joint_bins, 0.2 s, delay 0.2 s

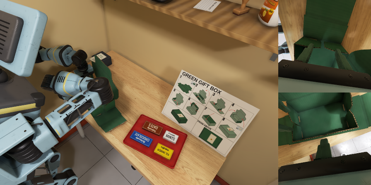R joints 120 2 -101 120 63 -98 129, 387 27 105, 49 -8 -87, -18 -98 -1, 0. L joints 102 29 -77 97 75 -96 145, 517 123 80, 2 0 -100, 98 -18 2, 64. Torso joints 388. Base. Camera 122 -731 902, 50 47 -72, 69 -72 0

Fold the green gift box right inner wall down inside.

128 164 129 143 137 141 108 0 128 128 128 128 128 128 128 151 128 128 128 128
